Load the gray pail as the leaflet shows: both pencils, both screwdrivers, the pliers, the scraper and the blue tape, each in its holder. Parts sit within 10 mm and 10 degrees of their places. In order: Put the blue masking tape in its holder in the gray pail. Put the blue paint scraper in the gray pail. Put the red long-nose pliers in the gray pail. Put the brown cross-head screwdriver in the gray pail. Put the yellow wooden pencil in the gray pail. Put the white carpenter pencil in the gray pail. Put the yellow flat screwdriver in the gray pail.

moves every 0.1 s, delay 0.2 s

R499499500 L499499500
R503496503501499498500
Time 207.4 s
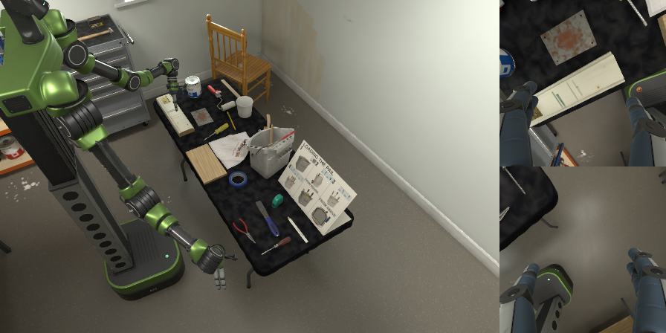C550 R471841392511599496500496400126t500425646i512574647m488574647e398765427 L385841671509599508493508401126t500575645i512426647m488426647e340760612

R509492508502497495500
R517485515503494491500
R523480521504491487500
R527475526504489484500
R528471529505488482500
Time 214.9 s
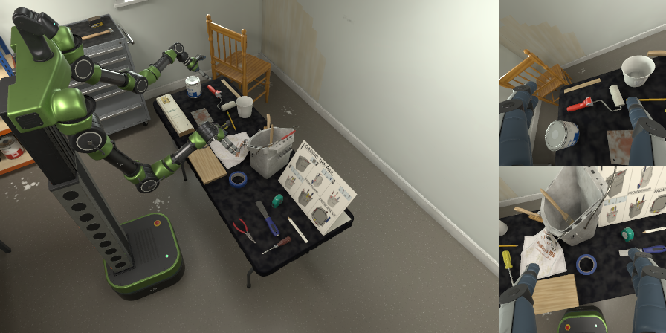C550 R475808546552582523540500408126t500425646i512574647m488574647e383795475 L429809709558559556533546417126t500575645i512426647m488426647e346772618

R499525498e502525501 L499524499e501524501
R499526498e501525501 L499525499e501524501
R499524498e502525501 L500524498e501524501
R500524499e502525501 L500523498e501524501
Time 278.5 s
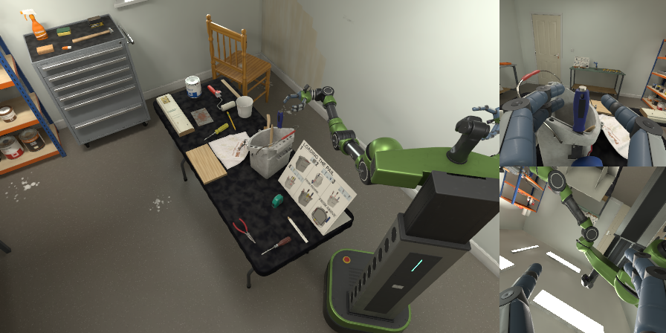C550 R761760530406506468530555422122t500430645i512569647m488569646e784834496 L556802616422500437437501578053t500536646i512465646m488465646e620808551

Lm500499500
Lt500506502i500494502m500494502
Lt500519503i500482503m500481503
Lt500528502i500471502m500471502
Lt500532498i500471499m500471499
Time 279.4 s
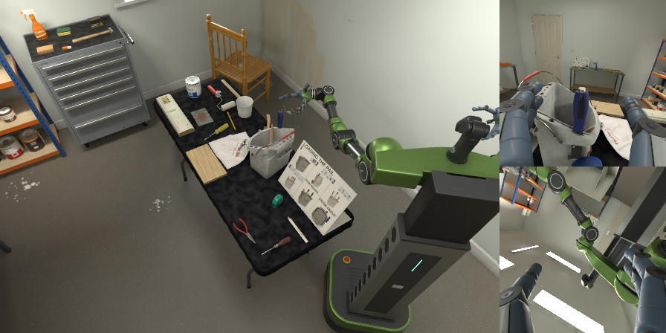C550 R761760530406506468530555422122t500430645i512569647m488569646e784834496 L556802616422500437437501578126t500573646i512429648m488429647e620807551

R501499497 L501498498t500496500i500504500m500504500
R506498490500502500500 L507493501503501499500t500488500i500512500m500512500
R512497481500504501500 L514487504507502498500t500488500i500512500m500512500
R519495470501507502500 L524479508512503496500t500489500i500510500m500511500
R525493461501509503500 L531473510515504495500t500489500i500511500m500511500
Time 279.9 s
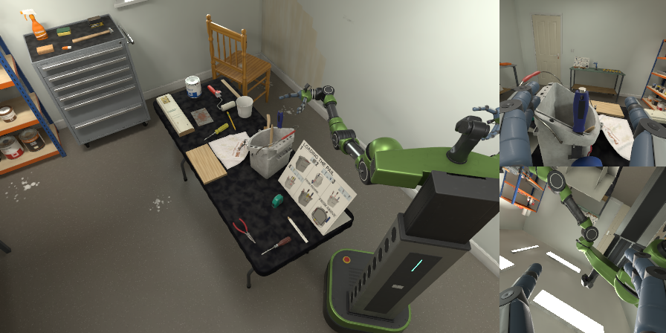C550 R762760529405506469530555422122t500430645i512569647m488569646e785834494 L557801616422501438438500578116t500568646i512434647m488435647e621807551

R528489453502512504500 L537468512518504493500t500489500i500511500m500511500
R528487448502513505500 L540467513519505492500t500489500i500511500m500511500
R526488444502514505500 L542465512520505492500t500489499i500511499m500511498
R525490443501514505500 L544465511520506492500t500489495i500511495m500511494
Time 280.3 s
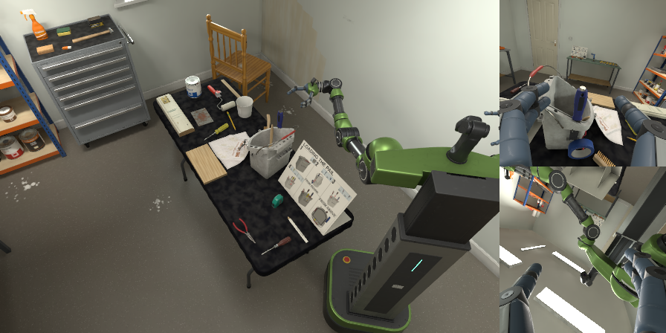C550 R771757516402503480518557420122t500430645i512569647m488569646e791837483 L567793621420517443441489580090t500554646i512447647m488448647e627802554

R524493443500514505500 L544465510519506491500t500488490i500511490m500512489
R524497446499513504500 L545466509519506490500t500487485i500513485m500513486
R522501452498512503500 L545466507518506490500t500488488i500511488m500511489
R519503460497510502500 L544467506517507490500t500498500i500501500m500501500
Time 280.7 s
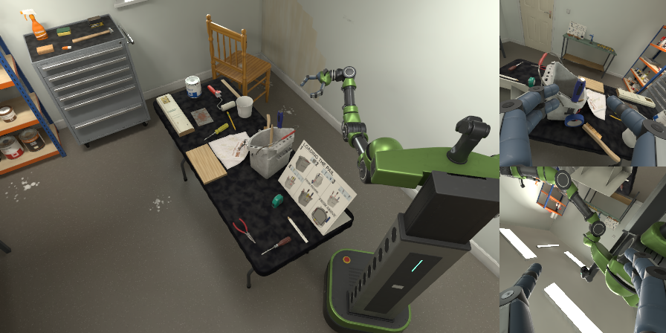C550 R780754498400498498500559419122t500430645i512569647m488569646e795840466 L582781625419537455445476580060t500540639i512462640m488463639e635796556

R515504470497507502500 L539471504515506491500t500494498i500503499m500503498
R510503479498505501500 L533475503513505492500t500501500i500499500m500498500
R505502488 L525481501510504494500t500494495i500505496m500504497
R501500494500501500500 L517486500507503495500t500490494i500507496m500507497
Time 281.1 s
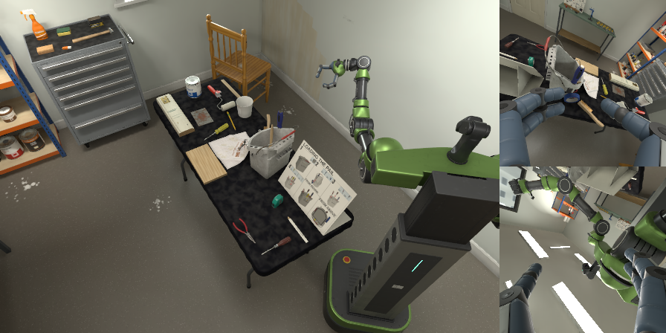C550 R787755485401495510489556418122t500430645i512569647m488569646e796841456 L598771628421554470448466578045t500532633i512468634m488469633e642791557

L509492499504502497500t500487493i500510496m500510496
Lt500501500i500501499m500501499
Lt500507503i500497501m500496501
hold
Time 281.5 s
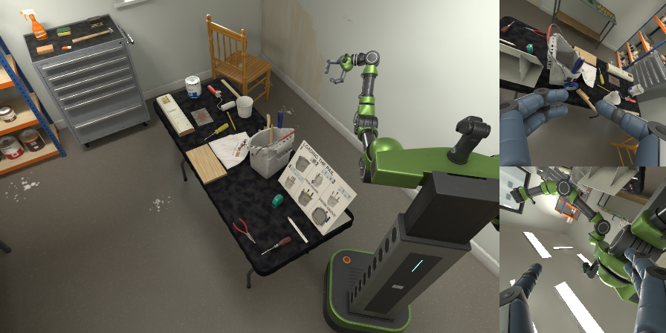C550 R788755483401495512487555418122t500430645i512569647m488569646e796841455 L604767629423560478449463577027t500521626i512476629m488477629e645789557

hold
Lm500499500
Li500499500
L498500499
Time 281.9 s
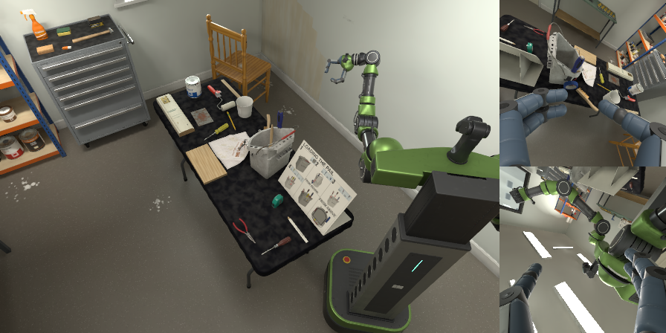C550 R788755483401495512487555418122t500430645i512569647m488569646e796841455 L604767629423560478449463577040t500530630i512472631m488472631e645789557

L497500500
hold
hold
R498499499
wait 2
B499501500
B497504501
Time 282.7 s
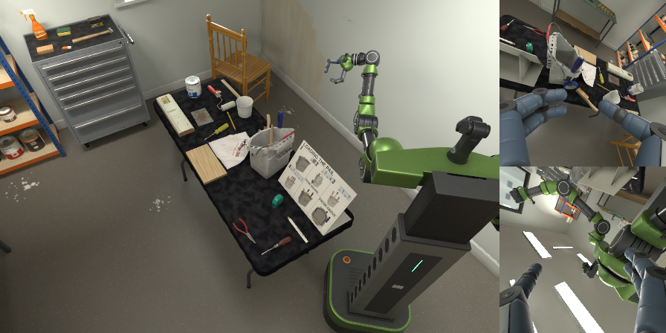C550 R788755483401495512487555418122t500430645i512569647m488569646e796841455 L604767629423560478449463577041t500530630i512472631m488472631e645789557

L498500498 B494509502
B491515504
B487520505
B484525507
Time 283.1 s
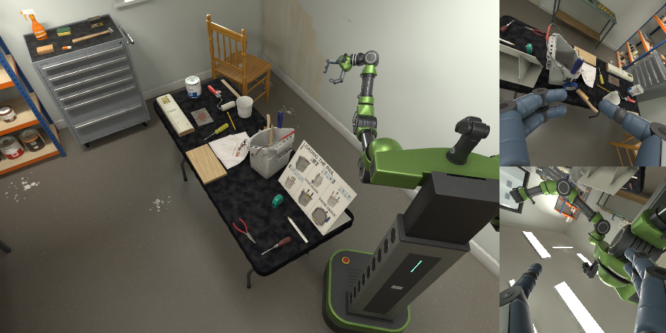C550 R785755482401494511488555418122t500430645i512569647m488569646e793841454 L600767627423560478448462577041t500530630i512472631m488472631e640789555

R497499499 B481529508
B478534509
B475538509
B472542511
